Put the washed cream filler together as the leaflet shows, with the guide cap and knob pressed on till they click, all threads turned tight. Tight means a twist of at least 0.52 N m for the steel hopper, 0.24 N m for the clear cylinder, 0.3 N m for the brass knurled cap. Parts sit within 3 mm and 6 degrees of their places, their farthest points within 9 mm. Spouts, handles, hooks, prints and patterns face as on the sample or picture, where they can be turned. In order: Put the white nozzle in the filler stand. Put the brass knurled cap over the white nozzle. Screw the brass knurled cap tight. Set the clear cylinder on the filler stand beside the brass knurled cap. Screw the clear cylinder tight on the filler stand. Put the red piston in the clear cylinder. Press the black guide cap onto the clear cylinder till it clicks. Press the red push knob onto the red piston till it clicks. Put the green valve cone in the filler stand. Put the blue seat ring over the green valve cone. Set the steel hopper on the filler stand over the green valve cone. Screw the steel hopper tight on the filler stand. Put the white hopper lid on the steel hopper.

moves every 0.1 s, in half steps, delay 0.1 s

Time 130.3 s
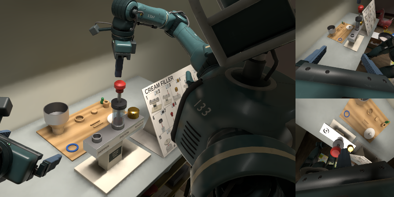C531 R480597445491600502483497599000e534566498 L444595353509556583593524474110e486609268

R471558589505522524500
R472558591505524524500
R471556589506526522532
R470558592506526522500
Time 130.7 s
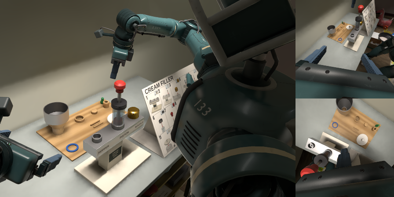C531 R473609464475597507501493600000e549573501 L444595353509556583593524474110e486609268

R472558591506526522500
R473558592506526522500
R472558591505526520500
R474558590503528516500
